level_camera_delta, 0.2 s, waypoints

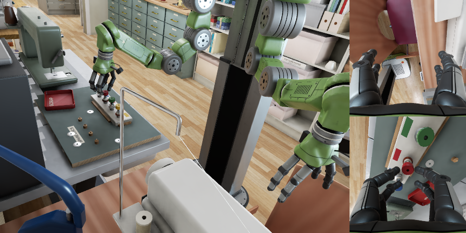R -260 519 1026, -13 99 6, -44 0 -90, 30, tips 19 -23 146, 18 23 147, -18 23 146, -18 -23 146. L 366 443 458, 0 100 0, -93 0 -38, 126, tips 18 74 147, 18 -74 147, -18 -74 147, -18 74 147. Base. Camera 625, 6 52 85, 99 -12 0

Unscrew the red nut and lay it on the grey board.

R504501506500554500499t500500500i500500500m500500500r500500501 L500500500 B500500500
